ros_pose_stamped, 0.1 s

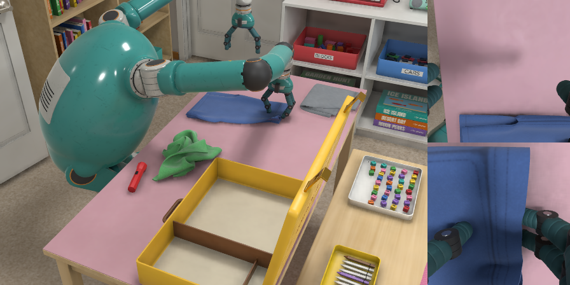R 531 -275 18, -1 2 -100, 64 -77 -2, 40, tips 0 -33 146, 12 23 147, -12 23 147. L 552 36 140, 0 0 -100, 64 -77 0, 109, tips 0 64 145, 12 -62 147, -12 -62 147. Base. Camera -351 -1572 978, 35 74 -58, 90 -44 -1
right_pose: {position: {x: 0.5307, y: -0.2746, z: 0.0184}, orientation: {x: -0.940, y: -0.340, z: 0.000, w: 0.008}}
right_gripper: {position: 0.0396}
right_thumb: {thumb_x: 0.0000, thumb_y: -0.0334, thumb_z: 0.1455}
right_index: {index_x: 0.0115, index_y: 0.0233, index_z: 0.1470}
right_middle: {middle_x: -0.0115, middle_y: 0.0232, middle_z: 0.1470}
left_pose: {position: {x: 0.5522, y: 0.0363, z: 0.1398}, orientation: {x: 0.940, y: 0.341, z: 0.000, w: 0.002}}
left_gripper: {position: 0.1093}
left_thumb: {thumb_x: 0.0000, thumb_y: 0.0640, thumb_z: 0.1454}
left_index: {index_x: 0.0115, index_y: -0.0625, index_z: 0.1470}
left_middle: {middle_x: -0.0115, middle_y: -0.0624, middle_z: 0.1471}
base: {forward: 0.0000, left: 0.0000, turn_left: 0.000}

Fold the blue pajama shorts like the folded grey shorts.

right_pose: {position: {x: 0.5310, y: -0.2757, z: 0.0145}, orientation: {x: -0.941, y: -0.339, z: 0.000, w: 0.003}}
right_gripper: {position: 0.0330}
right_thumb: {thumb_x: 0.0000, thumb_y: -0.0323, thumb_z: 0.1457}
right_index: {index_x: 0.0115, index_y: 0.0173, index_z: 0.1470}
right_middle: {middle_x: -0.0115, middle_y: 0.0172, middle_z: 0.1470}
left_pose: {position: {x: 0.5527, y: 0.0360, z: 0.1395}, orientation: {x: 0.940, y: 0.341, z: -0.001, w: 0.002}}
left_gripper: {position: 0.1099}
left_thumb: {thumb_x: 0.0000, thumb_y: 0.0644, thumb_z: 0.1451}
left_index: {index_x: 0.0115, index_y: -0.0628, index_z: 0.1469}
left_middle: {middle_x: -0.0115, middle_y: -0.0628, middle_z: 0.1470}
